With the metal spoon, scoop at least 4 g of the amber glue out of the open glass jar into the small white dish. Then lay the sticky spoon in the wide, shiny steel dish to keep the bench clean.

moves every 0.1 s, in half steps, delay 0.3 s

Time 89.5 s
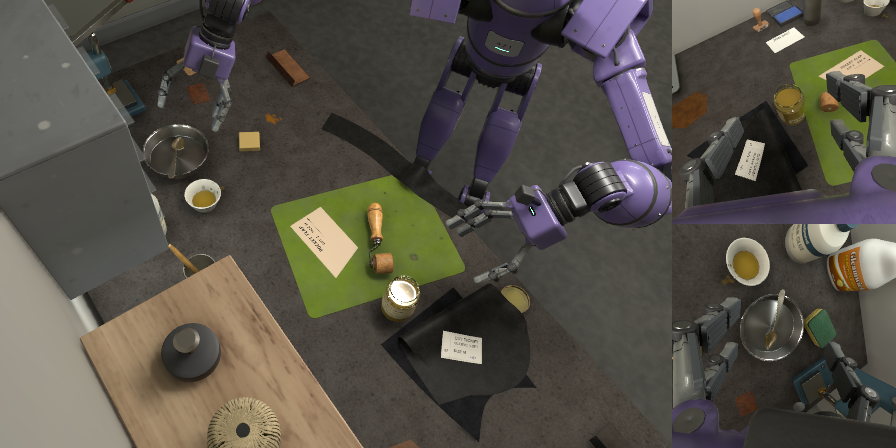C559 R441741459463587467408461500103e486700560 L581736377424561478472499596100e692743423

done
